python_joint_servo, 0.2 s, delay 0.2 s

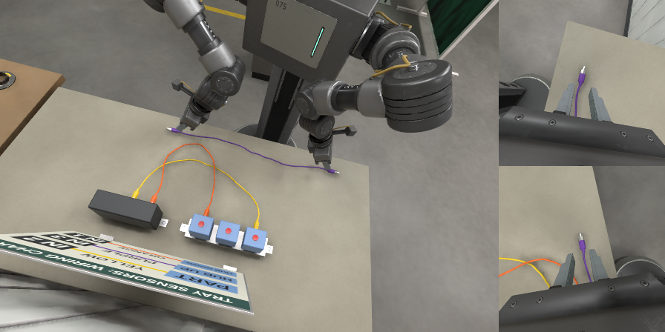R joints 114 -2 -131 113 -74 7 86, 479 -193 63, 17 -49 -86, -95 -32 0, 28. L joints 114 13 -133 139 -70 12 131, 325 296 62, -16 49 -86, 95 31 0, 28. Torso joints 712. Base. Camera 854 190 759, -46 -14 -88, -50 86 13
right.servo_j([1.988, -0.035, -2.295, 1.971, -1.295, 0.114, 1.508])
right.gripper.move(0.028)
left.servo_j([1.994, 0.219, -2.326, 2.424, -1.227, 0.204, 2.288])
left.gripper.move(0.028)
torso.move(0.712)
base.move(0.000, 0.000, 0.000)

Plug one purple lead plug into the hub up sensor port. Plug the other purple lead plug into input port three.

right.servo_j([1.948, -0.021, -2.323, 1.958, -1.285, 0.069, 1.497])
left.servo_j([1.946, 0.231, -2.358, 2.434, -1.236, 0.129, 2.280])
